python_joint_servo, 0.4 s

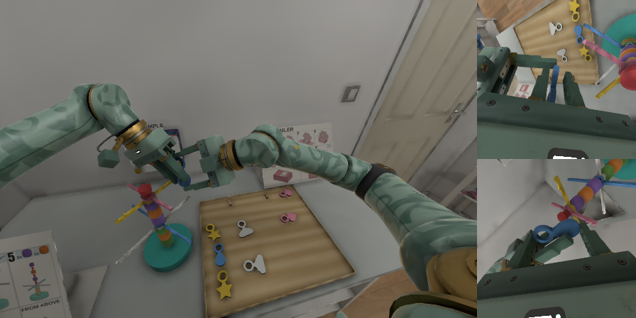R joints 64 50 -53 125 -128 53 117, 491 -71 353, 51 76 -41, -58 -5 -82, 75. L joints 98 9 -77 67 -99 105 -19, 489 -55 341, -26 -45 -85, 65 57 -50, 25. Torso joints 361. Base. Head -27 34. Camera 137 -41 616, 73 -38 -57, -46 -89 0
right.servo_j([1.125, 0.877, -0.927, 2.190, -2.240, 0.933, 2.046])
right.gripper.move(0.075)
left.servo_j([1.705, 0.156, -1.350, 1.169, -1.729, 1.838, -0.336])
left.gripper.move(0.025)
torso.move(0.361)
base.move(0.000, 0.000, 0.000)
head.move(-0.478, 0.600)

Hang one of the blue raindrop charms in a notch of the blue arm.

right.gripper.move(0.065)
left.servo_j([1.686, 0.155, -1.349, 1.189, -1.735, 1.812, -0.315])
